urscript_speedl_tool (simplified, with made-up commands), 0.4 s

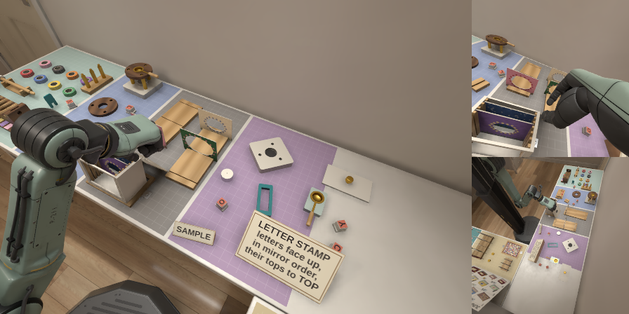R -222 472 381, -13 97 18, 61 -7 79, 6, tips 20 39 149, 21 74 150, 8 53 89, -13 48 79. Base. Camera 619, 4 78 62, 100 -5 0

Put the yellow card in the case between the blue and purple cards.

speedl(in_tool([-0.024, 0.007, 0.035, 0.02, 0.15, 0.03]), a=5)
rq_move(241)
set_thumb([0.000, 0.000, 0.000])
set_index([0.000, 0.000, 0.000])
set_middle([0.000, 0.000, 0.000])
set_ring([0.000, 0.000, 0.000])
set_base([0.000, 0.000, 0.000])
